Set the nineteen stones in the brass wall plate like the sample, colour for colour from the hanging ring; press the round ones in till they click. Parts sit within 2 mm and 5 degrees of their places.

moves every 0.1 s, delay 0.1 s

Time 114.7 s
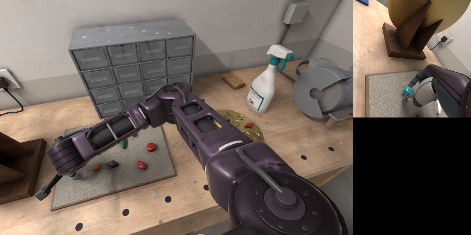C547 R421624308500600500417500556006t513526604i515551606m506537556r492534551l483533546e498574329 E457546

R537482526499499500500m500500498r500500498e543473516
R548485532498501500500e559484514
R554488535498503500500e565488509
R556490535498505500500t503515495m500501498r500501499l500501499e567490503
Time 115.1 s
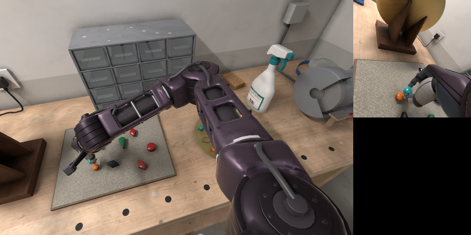C547 R436618318500600499417501556006t513526604i515551606m506537554r492533549l482533544e513563335 E457546

R557492534498506499500e568494497
R558493533498507499500
R559494532499507499500
R560494532499508499500i501484494r499501499l500501499
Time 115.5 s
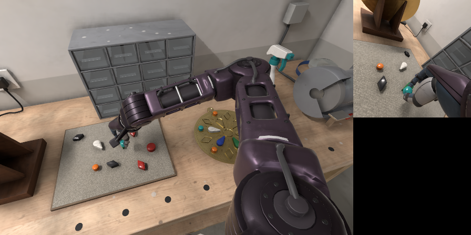C547 R458615332500600496422502563006t514526604i515552606m506538552r492534548l482534544e539561334 E457546

R560495530499509499500
R560496529500510499500
R562498528500511499500
R563499527500512499500
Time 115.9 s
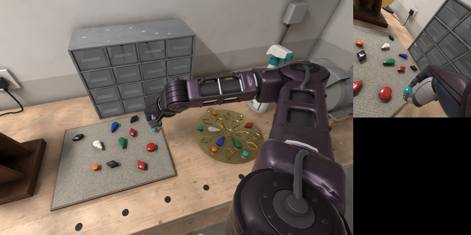C547 R482613344500600495430503572006t514526604i513551606m506538552r491535547l482535543e563559325 E457546

R565500527500512499500
R565501526501512499500
R565502524501513499500
R566504523501513499500e528499467
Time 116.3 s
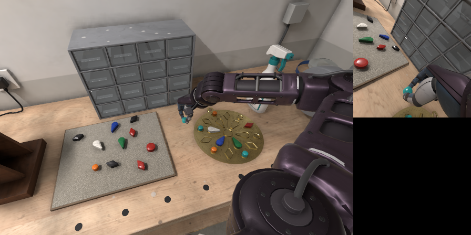C547 R508614355499600496443503582006t514526604i513551606m506538552r491535547l482535543e580556311 E457546

R566506522501513499500e524501469
R567508522502513499500e520501471
R567510520502513499500e515498476
R565512519502513499500
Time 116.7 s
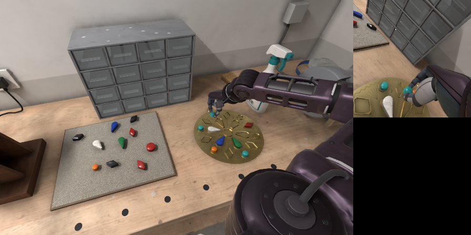C547 R535616364499600497459502591006t514526604i513551606m506538552r491535547l482535543e590555299 E457546

R560513517502512499500
R551513515502510499500
R539511511501508500500t500515495r500501500
R524508507501506500500
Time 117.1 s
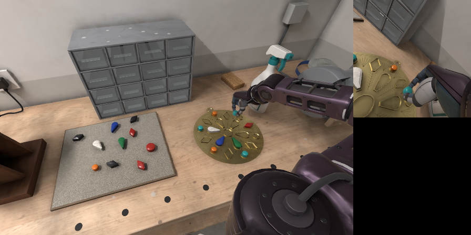C547 R558622371500600499473500596006t514526604i513551606m506538552r491535547l482535543e593555293 E457546

R512505504501504499500
R504502502
hold
hold
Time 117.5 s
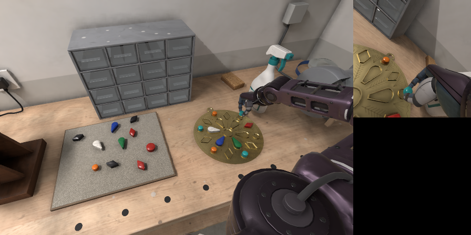C547 R563624372500600500478500597006t513526604i513551606m506538552r491536547l482535543e593554292 E457546

hold
hold
hold
R497500500
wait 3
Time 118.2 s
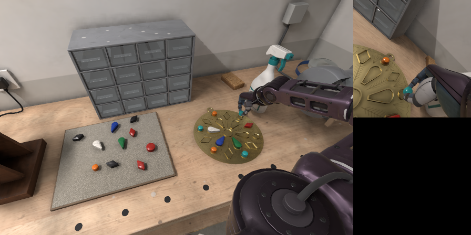C547 R563624373500600500478500597006t513526604i513551606m506538552r491536547l482535543e593555293 E457546

R499504500
R499509500
R499511499
R499509499e500505504
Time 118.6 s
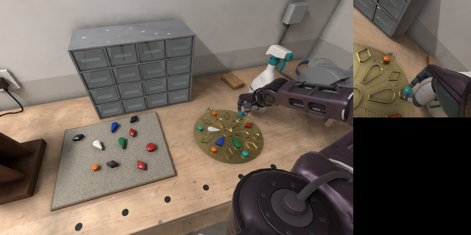C547 R563626373500600500478500597006t513526604i513551606m506538552r491536547l482535543e592555293 E457546

R499506500
R499504500
R499502499
R499501499
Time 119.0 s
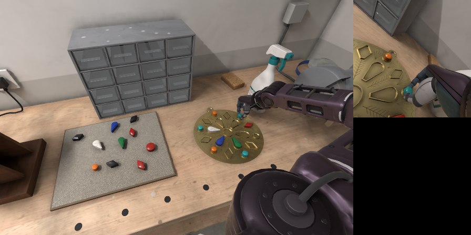C547 R563628373500600500478500597006t513526604i513551606m506538552r491536547l482535543e592556294 E457546

hold
hold
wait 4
Rt500508498i501492497
R499499499t500499500i500499500
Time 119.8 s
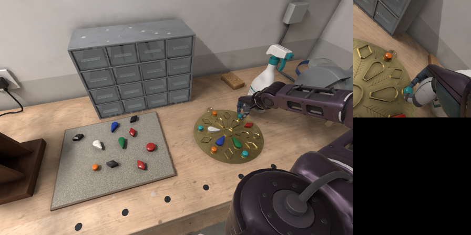C547 R563628373500600500478500597006t513526604i513551606m506538552r491536547l482535543e592556294 E457546

Rt500498500i500502500
R499498499t500496500i500504500
R499491500t500490500i500511500m500500502r500500501l500500501
R496483500500499500500t500490500i500511499m500497504r500499504l500500503
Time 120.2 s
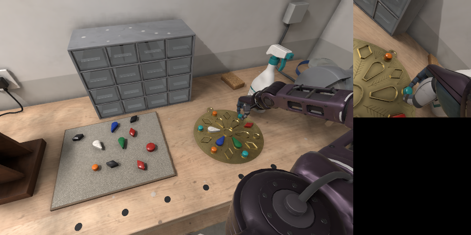C547 R563628373500600500478500597011t513522605i513555606m506538552r491536547l482535543e592556294 E457546

R481478500499496500500t500494500i500507500m500499507r500499503l500499503
R462478500499493501500m500499506r500498505l501498504
R443482501498491501500m499500505r500500503l500499503
R432488500498492501500m499500504r500501503l500500501
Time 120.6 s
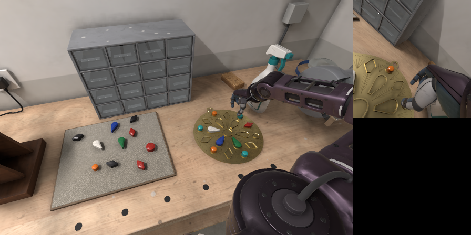C547 R554620373499600499472500596023t513515605i513564606m506536559r491534552l482534547e592555294 E457546

R425492498498493501500r500500502l500500501
R425494496498494501500r500499502l500500501
R427494494498495500500r500499502
R427496492498496500500
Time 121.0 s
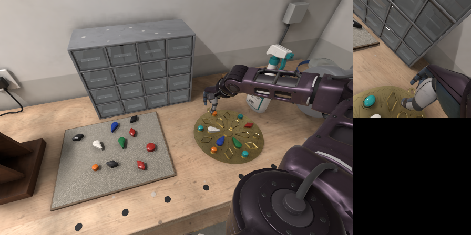C547 R525617372499600496463503593022t513515605i513564606m505536562r491534555l481534548e585556306 E457546

R427498491499496501500l501500501
R427500490500496501500
R427502489501497500500e454504534
R428504489502497500500l500499501e448503532
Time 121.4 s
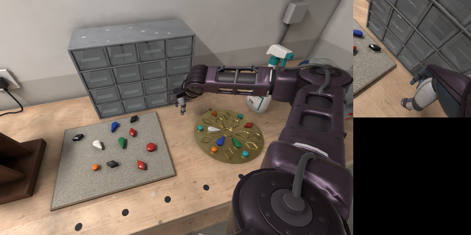C547 R497616369498600495458504591022t513515605i513564606m505536562r491534556l482534549e570558320 E457546

R429506491503496500500
R430508493503495500500
R438509496503496500500
R448509497502496500500
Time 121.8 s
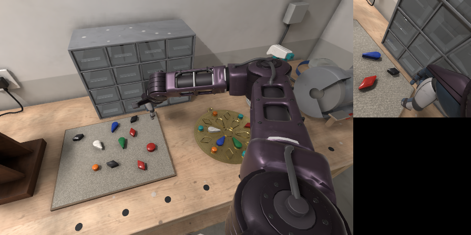C547 R469619366499600498453502588022t513515605i513564606m505536562r491534556l482533550e549560332 E457546

R465508498502496500500
R479506499501497500500
R491503499
hold
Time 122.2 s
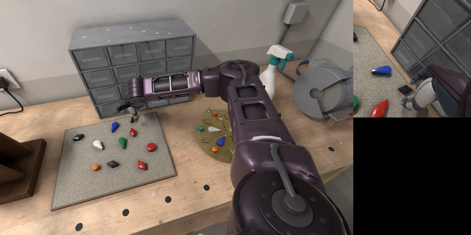C547 R456622366500600499449501586022t513515605i513564606m505536562r491534556l482533550e535563335 E457546

hold
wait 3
R501499498
hold
R501499499
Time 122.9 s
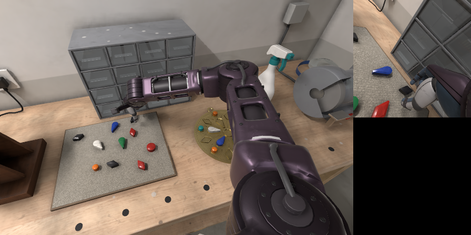C547 R456622365500600499449500586022t513515605i513564606m505536562r491534556l482533550e534563335 E457546

hold
R500499499
hold
R499500501501499500500
R498501505
R498501506
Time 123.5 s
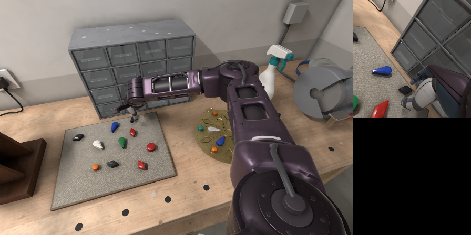C547 R456622366500600500449500586022t513515605i513564606m505536562r491534556l482533550e534563335 E457546

hold
hold
hold
R500505499t500505500i500494500
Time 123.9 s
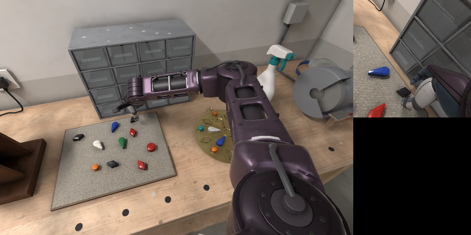C547 R456623368500600500448500586022t513515605i513564606m505536562r491534556l482533550e533563335 E457546

R500511499e499501500
R499513498t500505500i500493500
R499510499t500505500i500493500
R500505499i500493500
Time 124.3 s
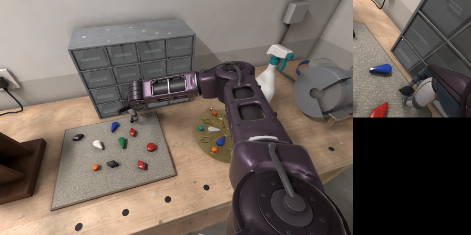C547 R456626367500600500448500586015t513520605i513558606m505536562r491534556l482533550e533564335 E457546

Rt499505500i500493500
Rt499505500i500493500
Rt500503499i501495498
Rt501508497i502490496m500500499r500500499l501500499
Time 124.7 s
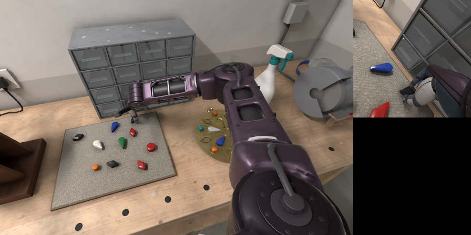C547 R456627368500600500448500586009t512523605i513552607m505536562r491534556l482533550e532564335 E457546

Rt502514496i503485494m500500497r500500497l501500498
Rt502517495i502485494
Rl501500498
Rm500500497r500500498l501500498
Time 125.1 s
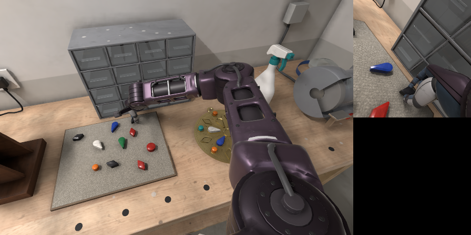C547 R456627368500600500448500586008t513523604i513550605m505536560r492534553l482533548e532564335 E457546

R500496498500499500500r500500498
R500490498r500500498l500500498
R510485497500495500500m500500497r500500498l500500498
R528484493500489500500
